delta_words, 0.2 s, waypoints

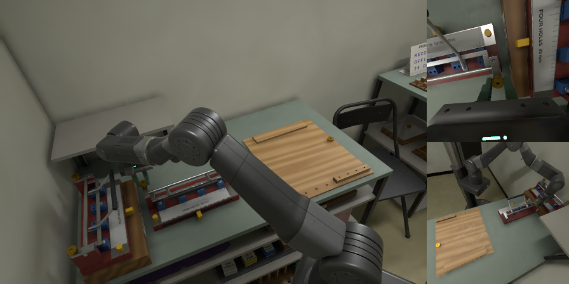R -337 722 681, 0 100 0, -97 0 -25, 25. Base. Camera 851, -6 63 77, 99 10 0

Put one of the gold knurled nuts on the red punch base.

R down 1 cw 28 close 25 B500500500
